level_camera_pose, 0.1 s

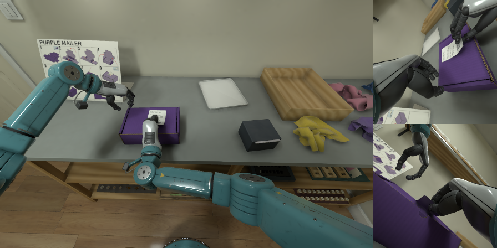R -130 453 401, -1 53 85, 0 -85 53, 0, tips 16 41 124, 20 53 125, 4 53 124. L -259 423 472, -5 98 17, -86 5 -51, 30, tips 15 -25 124, 21 -69 125, 4 -70 125. Base. Head 0 49. Camera 1352, 0 75 66, 100 0 0
R468613350499553585500415553000t500500500i500500500m500500500 L435606368495598517414505449030t500500500i500500500m500500500 B500500500 E500500

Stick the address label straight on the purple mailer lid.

R467614350496553585498415553000t500506498i501495498m500498499 Lt500499500i500501500m500501500
